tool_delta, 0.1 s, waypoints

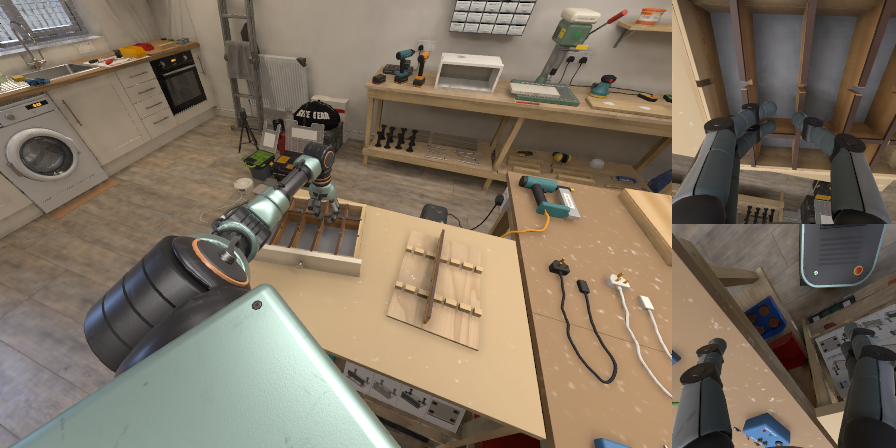R 313 660 -159, 6 100 -5, -66 7 75, 126, tips 0 -75 146, 12 74 147, -12 74 147. L -37 609 639, 5 100 -1, -98 5 21, 16, tips 0 18 146, 12 -16 147, -12 -16 147. Base. Head 49 45. Camera 721, 0 71 70, 100 0 0

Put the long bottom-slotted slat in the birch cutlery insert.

R499500500500500500500 L524407501500500498501t500500500i500500500m500500500 B500501500 E499500
